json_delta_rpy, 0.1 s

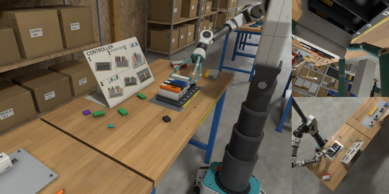R 354 -27 949, -4 76 -65, -100 -2 3, 88, tips 0 -106 195, 18 14 199, -17 14 199. Base. Camera -15 967 1398, 48 -74 -48, -83 -55 2

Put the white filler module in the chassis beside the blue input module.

{"arm": {"position": {"x": 0.1, "y": 0.1, "z": -2.4}, "rotation": {"roll": 0.0, "pitch": 0.1, "yaw": 0.1}, "grip": 0.42}}
